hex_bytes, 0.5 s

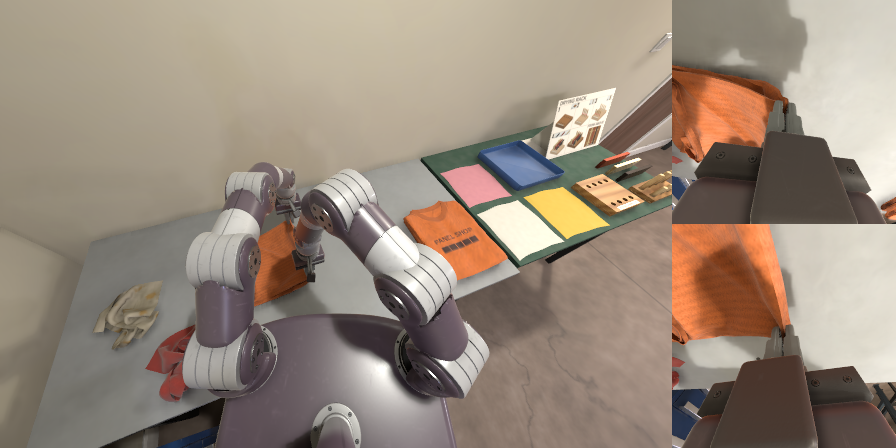R -95 738 327, -7 100 -3, 93 8 35, 7. L -188 736 547, -7 100 -2, 94 7 34, 6. Base. Head 0 54. Camera 1625, 0 81 58, 100 0 0

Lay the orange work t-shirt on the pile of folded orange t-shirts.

7FE7CA5A5800800800EFA8067CE59D800800800EFB800800800800800
